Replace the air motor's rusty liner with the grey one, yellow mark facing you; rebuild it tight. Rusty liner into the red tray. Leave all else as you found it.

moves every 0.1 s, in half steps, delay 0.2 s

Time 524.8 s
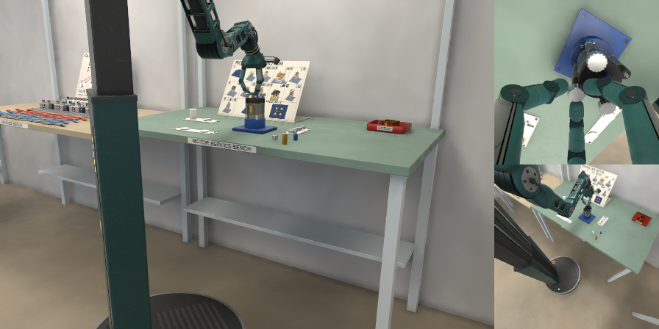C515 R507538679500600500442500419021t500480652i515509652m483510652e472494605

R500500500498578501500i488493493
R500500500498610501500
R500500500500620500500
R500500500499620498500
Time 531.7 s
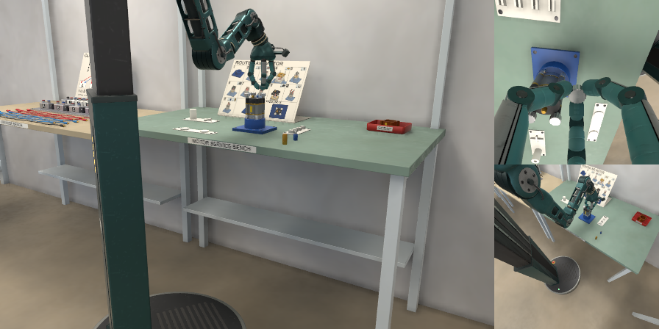C515 R514530654500600499418500442016t500485652i514508652m485508652e470502590

R495528516503484501500
R500520500
hold
R501502497
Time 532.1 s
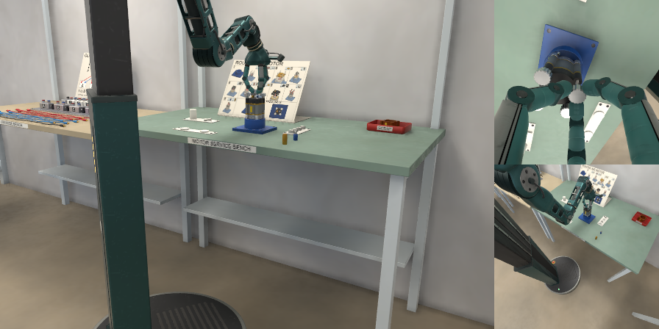C515 R510535663500600500430500429016t500485652i514508652m485508652e470500595

hold
hold
hold
R500502500
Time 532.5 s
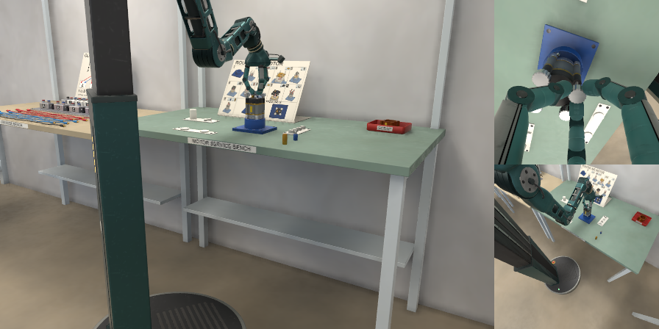C515 R511536663500600500430500429016t500485652i514508652m485508652e470500594

R502504499
R502508499
R500508500
R500508500
R500508500500498500500
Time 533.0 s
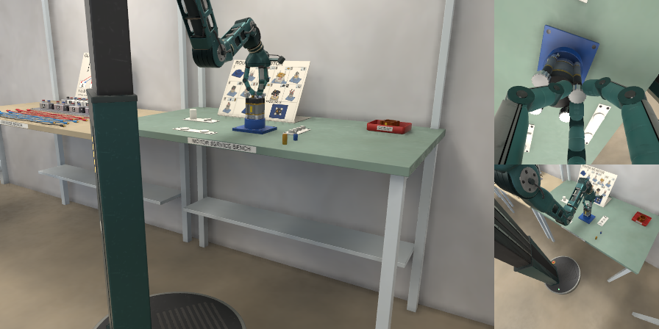C515 R511537663500600500430500429016t500485652i514508652m485508652e470500594

R500508500
hold
hold
R499502498500540500500
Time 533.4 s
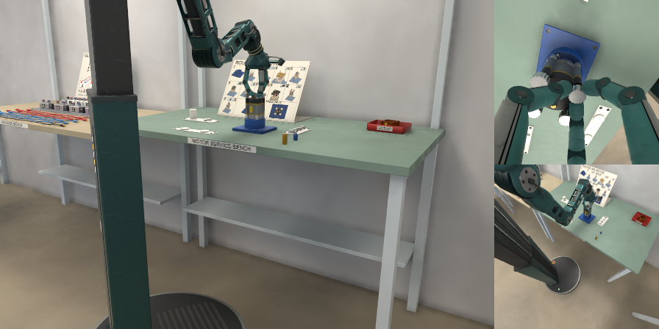C515 R511538663500600500430500428015t500485652i514508652m485508652e470500594

R497502499500578500500
R497502499498598501500
R497502499498598501500
R498502501498598501500
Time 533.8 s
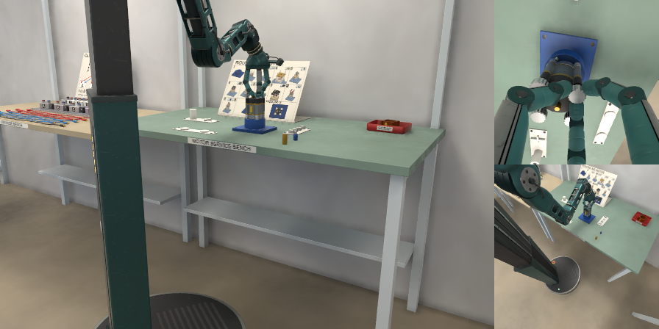C515 R511538663500600501414500448015t500485652i514508652m485508652e469500596

R498502501500598500500
R498502501500600500500
R498502501498592501500t500509496i490494495m510494495
R500498500498554501500t500503498i496498498m504498498
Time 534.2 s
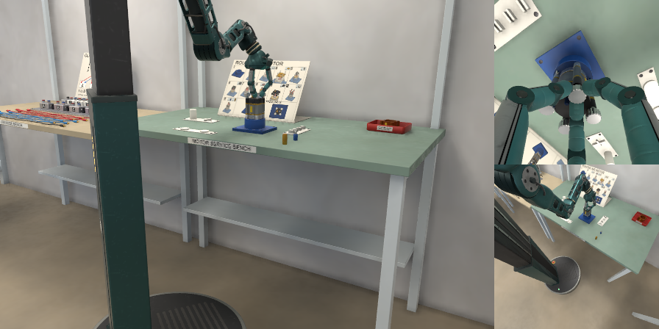C515 R511538663500600501401500515015t500485652i514508652m486508652e470494605

R500496500498506501500t500499500i501500500m499500500
R498496501500446500500t500499500
R498498501500400500500t500498500i501501500m499501500
R500500500500378500500t500498500i502501500m498501500
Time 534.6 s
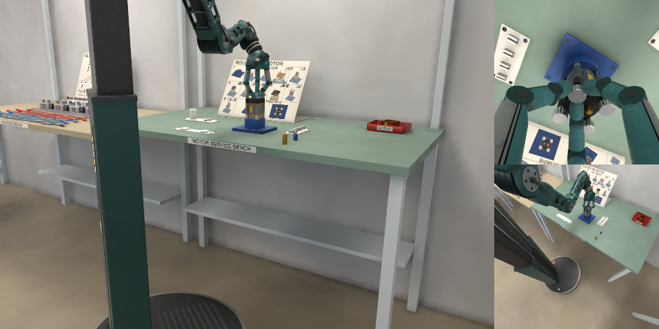C515 R511538663500600500414500552018t500484652i515509652m484509652e472490610

R502502499500374500500
R500504500500374500500
R502502499502382499500t500502500i498499500m502499500
R502500499502426499500t500503500i496498500m503498500
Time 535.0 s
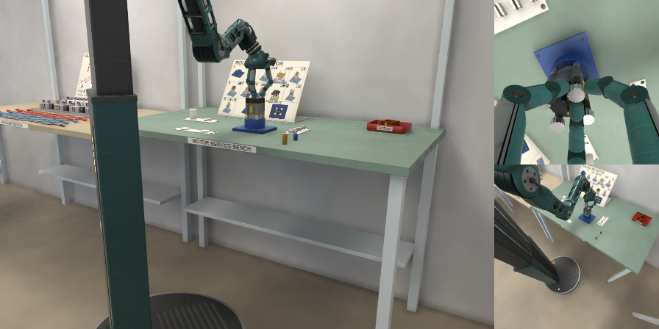C515 R510538663500600499403500477023t500481652i517510652m483510652e469497600

R502500499502474499500t500503500
R500500500501502502500t500502499i497498499m503498499
R500500500501516502500t500506497i493496496m508496496
R499500498500556500500t500508496i489494494m511494494
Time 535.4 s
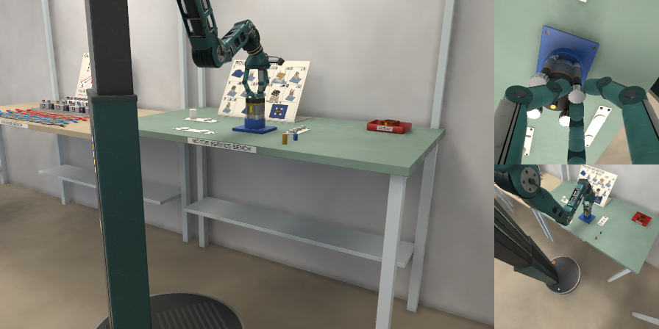C515 R511538663501600500429500430019t500483652i515509653m484509652e470500594

R497500499500598500500i490494494
R498500501500622500500t500508496
R500500500500626500500t500509496i489494494m512493494
R500498500499626498500t500510495i488493493m513492493
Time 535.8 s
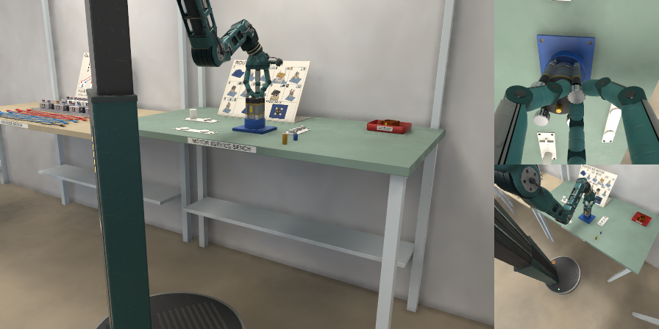C515 R510539663500600500409500460017t500483652i514508652m485509651e469499597

R500498500497618499500t500508496i490494494m511494494
R501496502498572501500t500503499i497498498m504498498
R500494500498514501500t500499500i501500500m499500500
R500494500500448500500t500498500i501500500m499501500
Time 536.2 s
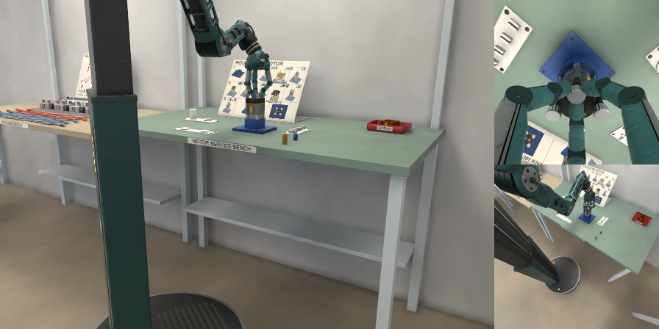C515 R510539663500600501406500535016t500484651i514508651m485508651e471491609

R500496500500400500500t500498500i501501500m498501500
R499500498500376500500
R499504498500374500500
R500504500502374499500t500499500
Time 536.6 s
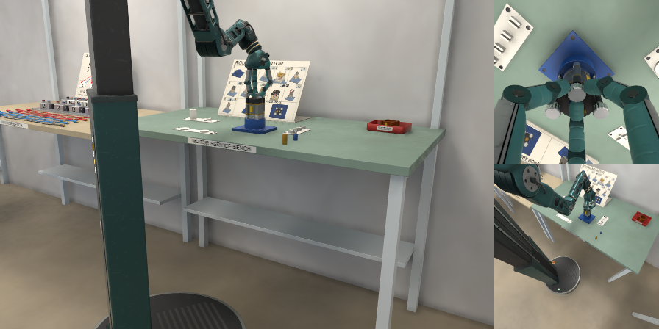C515 R510538663500600500402500522021t500481652i516509652m484509652e470493606

R502502499502382499500i499499501m501500501
R502500499502426499500i497498501m503498501
Rt500499501
R500500500501502502500t500502499i497498498m503499498
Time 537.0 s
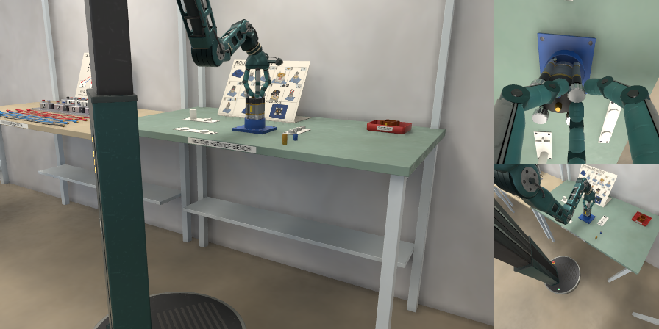C515 R510538663500600499415500447022t500480652i517510652m483510652e469500595

R500502500501516502500t500507497i493496495m507496495
R500502500500556500500t500511495i487493492m512493492
R500500500500598500500m512493493
R500498500500622500500i487493493m513493493
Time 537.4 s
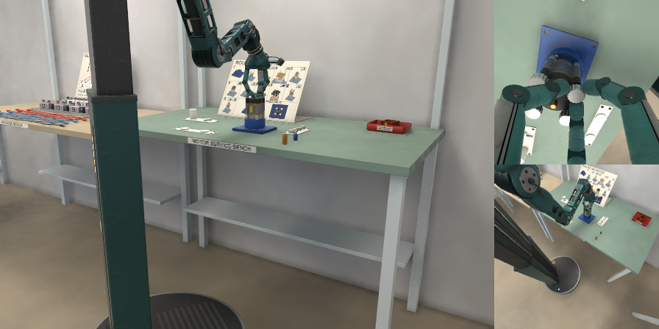C515 R510539663500600500426500433018t500482651i514508652m485509652e470500594

R501498502500626500500t500510496i486492492m514492492
R501498502499626498500
R501498502499618498500
R500498500497576499500
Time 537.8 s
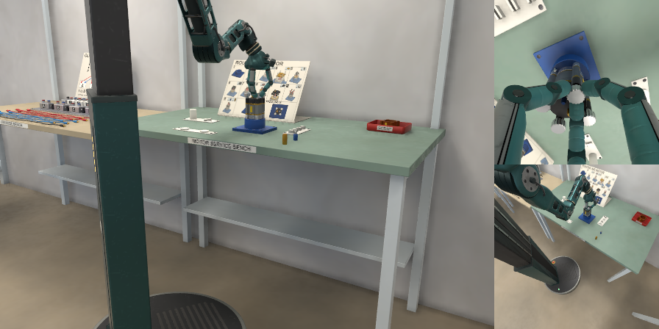C515 R510539663499600500400499503016t500483651i513508651m486508651e470496603

R502498499498532501500
hold
hold
R502496499500492500500t500507497i489494495m511494495
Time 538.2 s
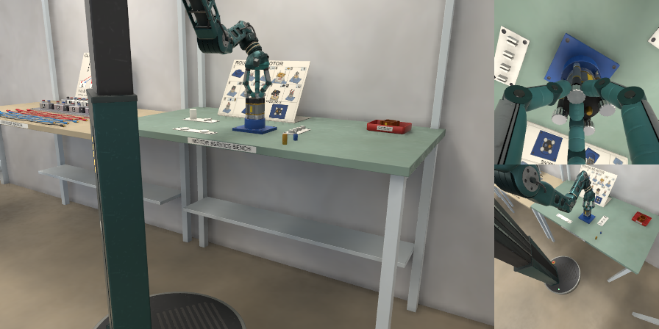C515 R510539663501600500417501555016t500484651i514508651m486508651e472489611

R500494500500480500500t500502499i496498498m504498498
R500494500501442502500t500499500i501500500m499500500
R500496500503402501500t500499500
R499500498502378499500t500499500i501500500m498501500
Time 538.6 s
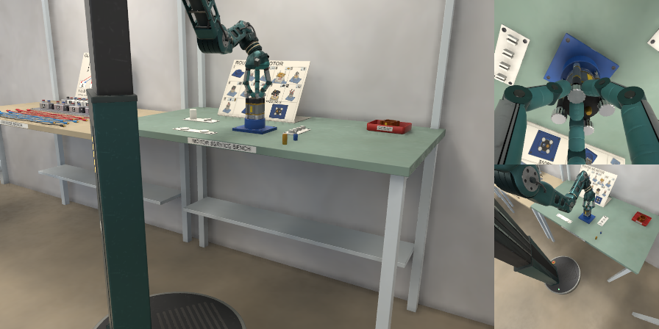C515 R510539663500600499415501553016t500483651i514508652m485508651e472489611

R499504498500374500500i500500499
R499504498500374500500
R502502499502382499500t500498501i499499501m500500501
R502500499502426499500i502501501m502499501
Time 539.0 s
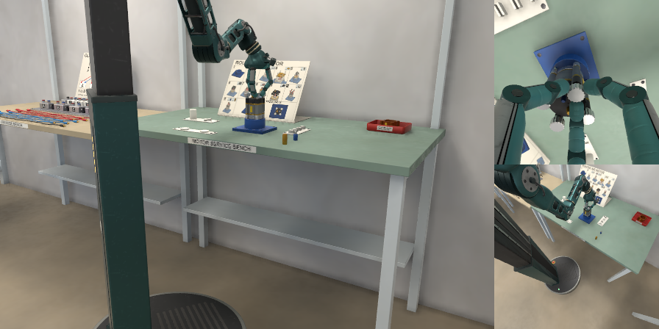C515 R510538663500600500401500488020t500481652i516509652m484509651e469497600

hold
R500500500500502500500t500503499i496498498m502499499
R500502500500516500500t500508497i489494495m508495495
R499502498500554500500t500512495i484491492m514492492
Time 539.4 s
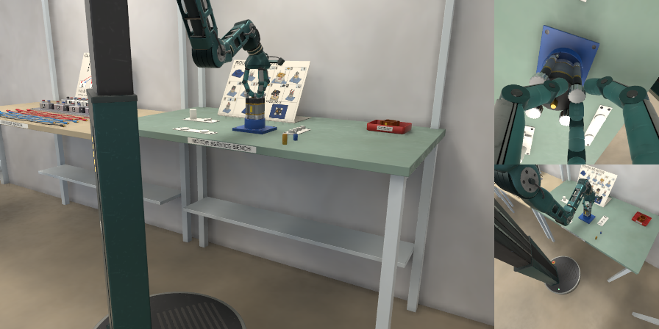C515 R511538663500600500429500430023t500479652i517510653m484509653e470500594

R500500500500596500500t500508496i487493493m512493493
R500500500500622500500t500506497i490494495m510494495
R500500500500626500500t500507497i489494494m511493494
R501500502500628500500t500509496i487493493m513493493
